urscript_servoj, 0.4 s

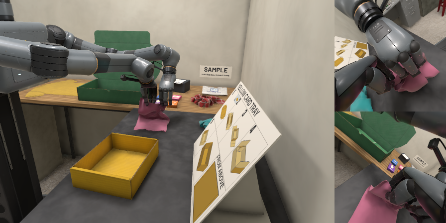R joints 80 22 -78 79 103 -43 -28, 547 188 101, 0 11 -99, -1 99 11, 0, tips 17 39 122, 24 56 124, 6 56 125, -13 52 121. L joints 51 45 -35 79 90 -85 -57, 627 195 102, 0 10 -100, -2 100 10, 0, tips 18 -40 122, 24 -54 125, 6 -53 123, -13 -50 121. Torso joints 633. Base. Camera 803 -809 444, -15 92 -35, 99 16 1
servoj([1.4004, 0.3883, -1.3608, 1.3746, 1.7907, -0.7444, -0.4915]) # right
rq_move(254) # right
set_thumb([0.017, 0.039, 0.122]) # right
set_index([0.024, 0.056, 0.124]) # right
set_middle([0.006, 0.056, 0.125]) # right
set_ring([-0.013, 0.052, 0.121]) # right
servoj([0.8820, 0.7891, -0.6164, 1.3701, 1.5624, -1.4768, -1.0002]) # left
rq_move(255) # left
set_thumb([0.018, -0.040, 0.122]) # left
set_index([0.024, -0.054, 0.125]) # left
set_middle([0.006, -0.053, 0.123]) # left
set_ring([-0.013, -0.050, 0.121]) # left
set_torso([0.633])
set_base([0.000, 0.000, 0.0000])

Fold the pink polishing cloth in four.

servoj([1.3872, 0.4074, -1.3568, 1.3928, 1.7922, -0.7384, -0.5007]) # right
rq_move(255) # right
set_thumb([0.018, 0.046, 0.120]) # right
set_index([0.024, 0.052, 0.123]) # right
set_middle([0.006, 0.053, 0.123]) # right
set_ring([-0.013, 0.051, 0.121]) # right
servoj([0.8914, 0.7784, -0.6342, 1.3733, 1.5416, -1.4777, -0.9806]) # left
set_thumb([0.018, -0.046, 0.120]) # left
set_index([0.023, -0.047, 0.122]) # left
set_base([0.000, 0.000, 0.0001])
